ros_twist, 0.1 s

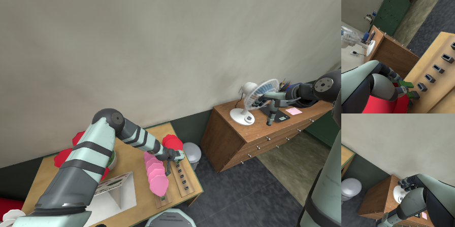R 454 -333 520, 0 0 -100, 100 0 0, 81, tips 13 -10 103, 18 89 104, 3 90 105, -11 90 102. L 429 -34 118, 9 5 -100, -38 93 1, 4, tips 13 -29 104, 13 -52 105, 5 -38 53, -8 -35 47. Base. Camera 136 2 825, 71 2 -71, 3 -100 0

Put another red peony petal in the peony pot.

right_twist: {linear: {x: 0.000, y: 0.000, z: 0.000}, angular: {x: 0.00, y: 0.00, z: 0.00}}
right_gripper: {position: 0.081}
right_thumb: {thumb_x: 0.000, thumb_y: 0.000, thumb_z: 0.000}
right_index: {index_x: 0.000, index_y: 0.000, index_z: 0.000}
right_middle: {middle_x: 0.000, middle_y: 0.000, middle_z: 0.000}
right_ring: {ring_x: 0.000, ring_y: 0.000, ring_z: 0.000}
left_twist: {linear: {x: 0.007, y: -0.008, z: 0.010}, angular: {x: 0.00, y: 0.00, z: 0.00}}
left_gripper: {position: 0.000}
left_thumb: {thumb_x: 0.000, thumb_y: 0.000, thumb_z: 0.000}
left_index: {index_x: 0.000, index_y: 0.000, index_z: 0.000}
left_middle: {middle_x: 0.000, middle_y: 0.000, middle_z: 0.000}
left_ring: {ring_x: 0.000, ring_y: 0.000, ring_z: 0.000}
cmd_vel: {linear: {x: 0.000, y: 0.000}, angular: {z: 0.00}}
